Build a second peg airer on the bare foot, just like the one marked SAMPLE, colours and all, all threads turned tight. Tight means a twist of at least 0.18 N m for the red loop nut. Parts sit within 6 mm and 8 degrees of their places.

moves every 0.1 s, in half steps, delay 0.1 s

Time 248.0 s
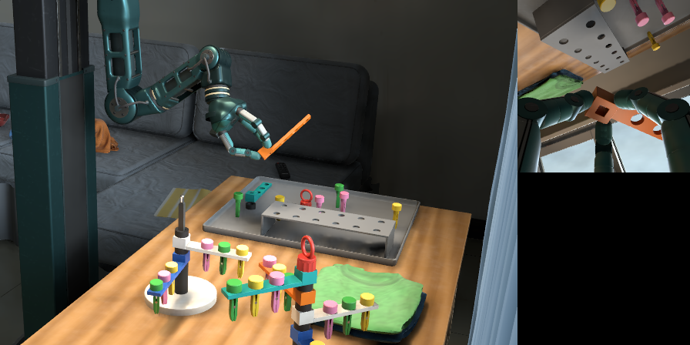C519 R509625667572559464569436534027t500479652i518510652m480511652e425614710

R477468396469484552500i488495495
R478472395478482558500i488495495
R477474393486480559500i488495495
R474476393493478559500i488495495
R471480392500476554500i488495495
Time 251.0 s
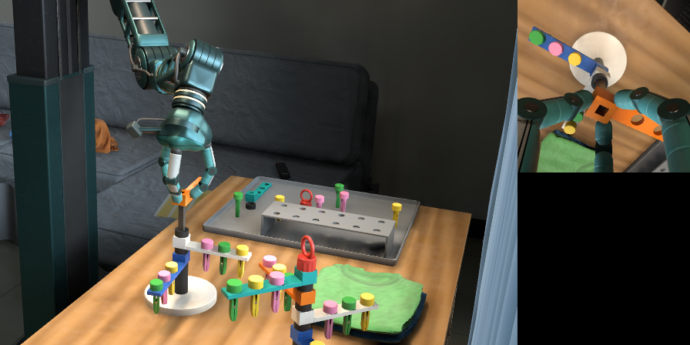C519 R472622575496600505526496597027t500479652i518511652m480511652e451578648

R498560501i491498497m510496496
R497544500t500504498i489497496m511495495
R498520501t500505498i488497496m512495495
R498504501499500498500t500506498i487496495m513494495
Rt500505499i488497496m512495495
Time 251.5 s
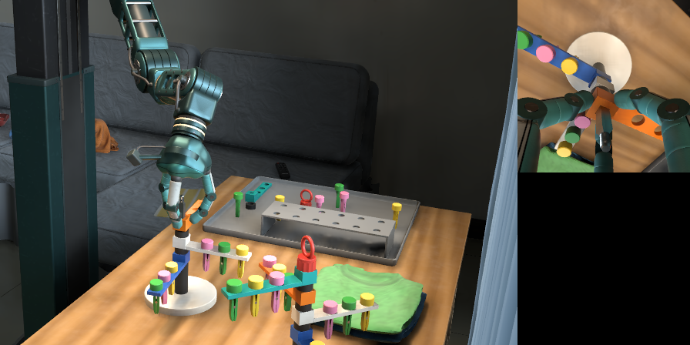C519 R472633575496600505526496597026t500479652i518511652m480511652e451580649

Rt500503499i491498497m509496496
Rt500501499i496499498m505498498
Rt500500499i500500499m501500500
R500502500t500499500i501500500m499500500
Rt500498500i501501500m499501500
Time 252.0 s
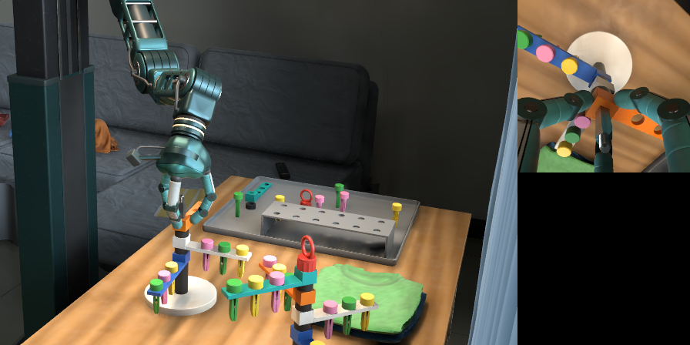C519 R472633575497600505526496597028t500479652i519511652m480512652e451580649

R500498500t500497500i502501500m498501499
R500492500t500497500i502501500
R500476500m498501500
R500456500
R500434500i502501500m500500501
